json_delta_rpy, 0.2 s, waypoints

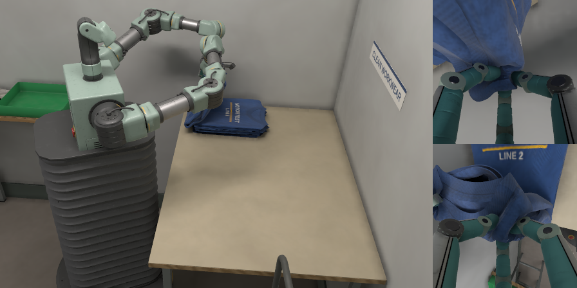R 547 205 1064, 19 41 -89, -78 -49 -39, 9, tips 0 -16 144, 5 6 142, -13 4 143. L 620 362 1065, 19 41 -89, -91 42 1, 7, tips 0 16 144, 18 -3 143, 0 0 144. Base. Camera -79 -1374 1936, 32 75 -58, 93 -36 4

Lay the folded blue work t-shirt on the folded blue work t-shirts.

{"right": {"position": {"x": 12.7, "y": -5.6, "z": -12.0}, "rotation": {"roll": 0.0, "pitch": -0.1, "yaw": 0.1}, "grip": 0.07, "thumb": {"thumb_x": 0.0, "thumb_y": 21.5, "thumb_z": -12.7}, "index": {"index_x": -21.5, "index_y": -16.0, "index_z": -18.9}, "middle": {"middle_x": 24.9, "middle_y": -10.3, "middle_z": -17.3}}, "left": {"position": {"x": 12.9, "y": -5.9, "z": -12.3}, "rotation": {"roll": 0.0, "pitch": -0.1, "yaw": -0.1}, "grip": 0.10, "thumb": {"thumb_x": 0.0, "thumb_y": -19.0, "thumb_z": -10.9}, "index": {"index_x": -29.4, "index_y": 9.7, "index_z": -18.0}, "middle": {"middle_x": 26.2, "middle_y": 15.3, "middle_z": -25.3}}, "base": {"forward": -0.1, "left": 0.1, "turn_left": 0.0}}
